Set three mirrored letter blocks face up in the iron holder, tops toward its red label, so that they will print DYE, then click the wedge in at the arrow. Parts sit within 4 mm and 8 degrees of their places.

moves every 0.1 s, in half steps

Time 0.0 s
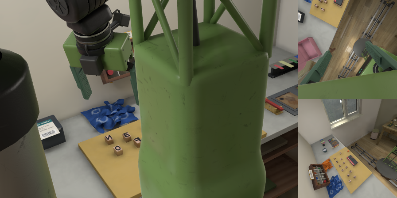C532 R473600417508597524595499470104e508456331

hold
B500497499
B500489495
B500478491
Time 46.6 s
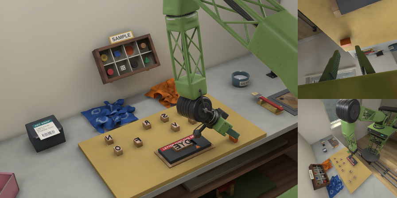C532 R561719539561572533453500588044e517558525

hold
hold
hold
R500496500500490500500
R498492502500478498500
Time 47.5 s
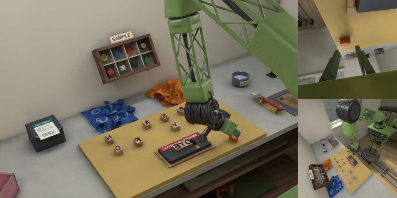C532 R560718539551572547432500574044e516559524

R494500500502464498500
R494500500502464500500
R494500500502462500500
R494500500502462500500
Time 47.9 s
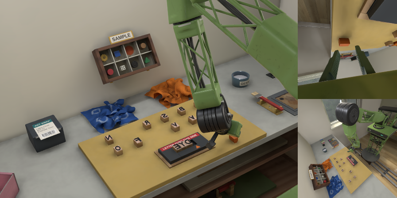C532 R559718539534570562412500548044e517563527

R494500498502464500500
R494500498502464500500
R494500500502462500500
R494500498502462500500
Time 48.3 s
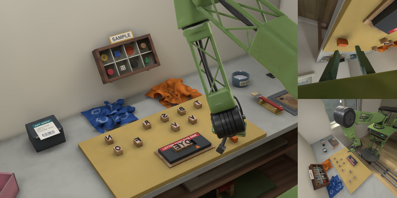C532 R558718539516569570402500522044e521568533

R492500497502462500500
R494502500502468500500
R496502504500482500500
hold
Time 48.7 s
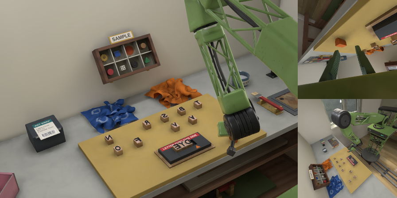C532 R556718539500569572400500500044e528572539

R498500500500498500500
hold
hold
hold
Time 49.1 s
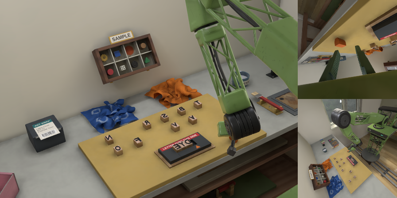C532 R556718539499569572400500499044e529572540

R502502500500512500500
R504502500500524500500
R504502500498530500500
R506500502498536500500
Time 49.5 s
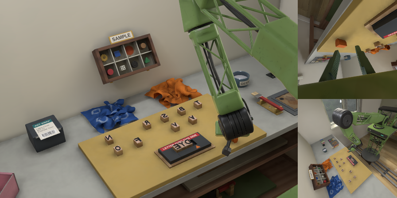C532 R557719539508569572401500511044e524570535

R506500502498538500500
R506500500498538500500
R508500499498538500500
R508500499498538500500
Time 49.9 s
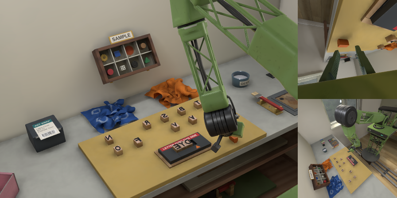C532 R558719539527570566408500538044e517565529

R506500500498538500500
R506500500498538500500
R506500498498538500500
R508500499500538500500
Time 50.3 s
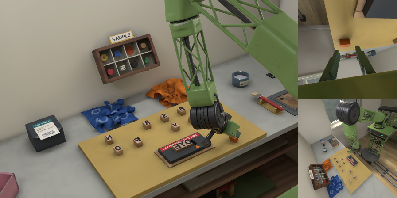C532 R560719539546571553425500566044e515561525

R506500500500538500500
R506502498498536502500
R504502498498534502500
R504504498498530500500
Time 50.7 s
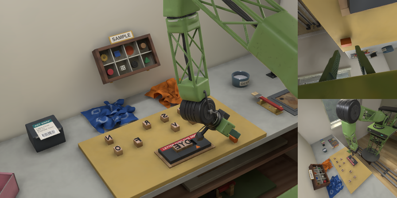C532 R561719539558572538446500584044e516558525

R502504498500518500500
hold
R502500500500502500500
hold
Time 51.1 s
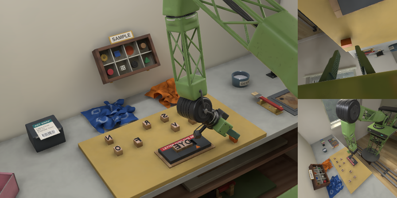C532 R561719538561572533453500588044e517559525

R500500500
hold
R502502500
R508510503
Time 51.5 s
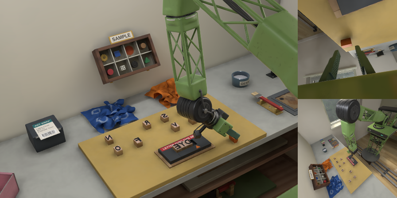C532 R561719538561572532453500588044e517559525

R513518507
R513520507
R508516505
R504510502
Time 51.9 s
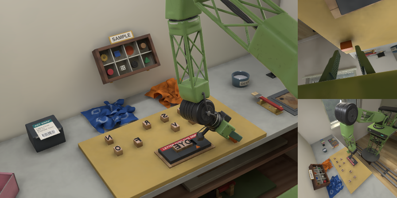C532 R564723540561572532453500589044e518563528

R500506500
R500502500
R500500500500500500482
hold
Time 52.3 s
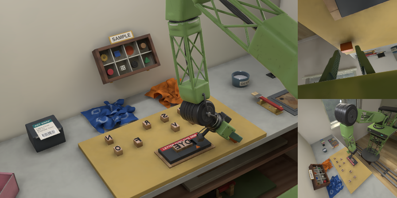C532 R564724540561572532453500588044e518564529

hold
hold
R500500500500500500495
hold
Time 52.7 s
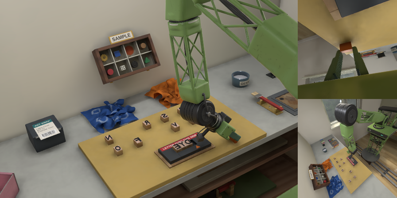C532 R564724540561572532453500588029e518564529

hold
hold
R500490500
R500476500
R500464500
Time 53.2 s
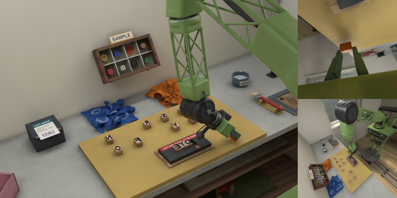C532 R564721540561572533453500588029e519561528

R498460500
R486466497
R466474497502498502500
R439482493506498502500
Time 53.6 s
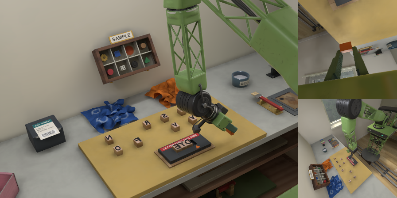C532 R559714539560572534453498588029e518553523

R419490488506498502500
R405496487504496504500
R399500488504496504500
R405502487506498504500
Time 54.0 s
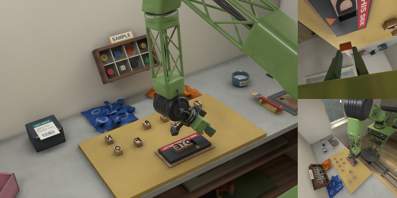C532 R538713536558572538451494587029e505552511

R415506488506498504500
R439508493504496504500
R462510495
R480510498502498502500
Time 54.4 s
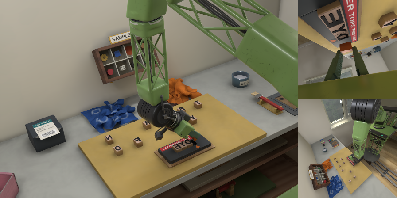C532 R526715535556572541450490586029e497554503

hold
R500502500
hold
hold
hold
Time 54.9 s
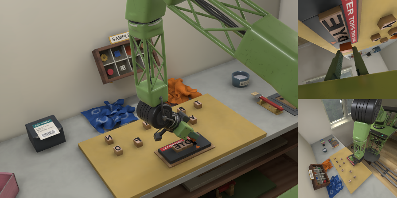C532 R525715534556572542449490586029e496555503

R500508500
R498514500
R498516500
R500512500
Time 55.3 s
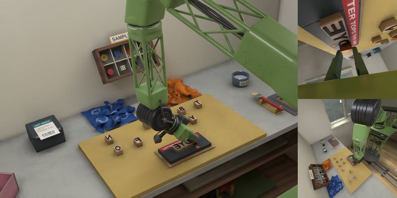C532 R525718534556572542449490586029e495557503

R500510500
R500508500
R502506498
R504504494
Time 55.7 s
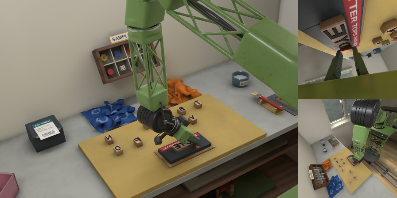C532 R525720534556572542449490586029e494559504

R502506496496500498500
R498508500490500495500
R498510502487500493500
R498510502490500495500
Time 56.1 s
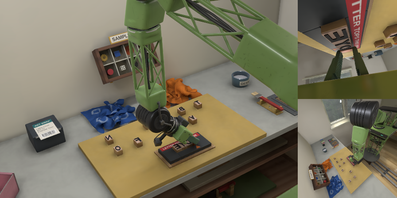C532 R525721534559572537449497586029e494560505

R498506502494500496500
hold
R498500500
hold
R498500500498500500510
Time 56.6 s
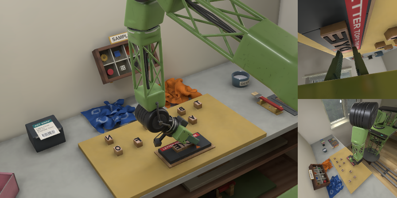C532 R525722534560572536449500586029e494561506

R498500500498500500507
hold
hold
R500498500
R504490502
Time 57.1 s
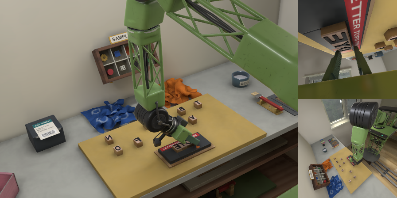C532 R525722534560572535449500586036e494561506

R506484502
R504488502
R500496500
R500498500
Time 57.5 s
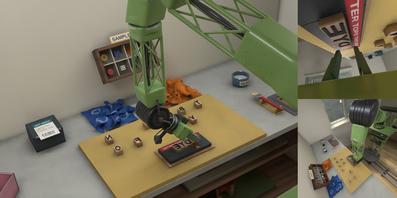C532 R526719535560572535449500586036e496558505

R500498500502500500472
hold
hold
hold
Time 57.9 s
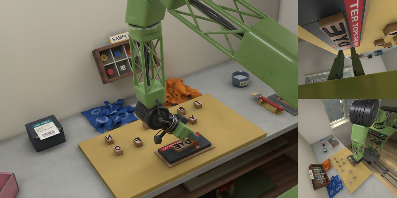C532 R526719535560572536449500586020e496558505

hold
hold
R502502500
R502506500
R500510500
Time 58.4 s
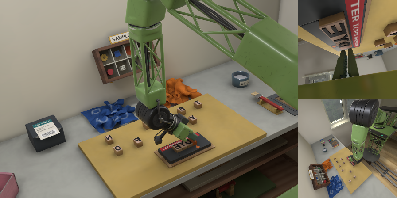C532 R526720535560572536449500586006e495559506

R498512500
R500510500
R500512500
R500516500
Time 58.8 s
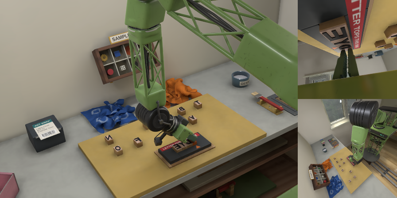C532 R526721535560572536449499586006e495560506

R500516500
R500520500
hold
hold
R500512500
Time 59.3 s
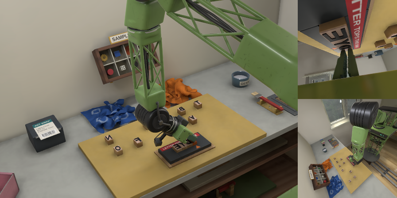C532 R526721535560571536449499586006e494561506

R500504500
R500500500
R500496500498500502531
R500494502
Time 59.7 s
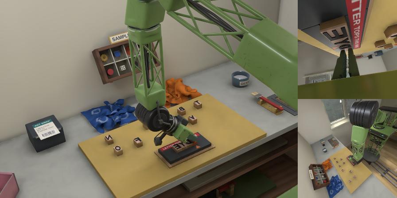C532 R526720535560572536449500586012e495560505

hold
R500500500
hold
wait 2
R498506498
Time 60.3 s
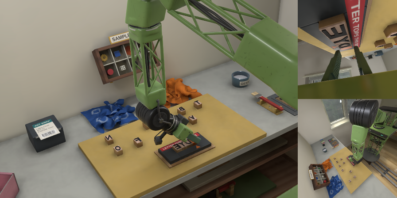C532 R526720535560572536449500586037e495559506

R496510496
R496508498
R498504500
hold
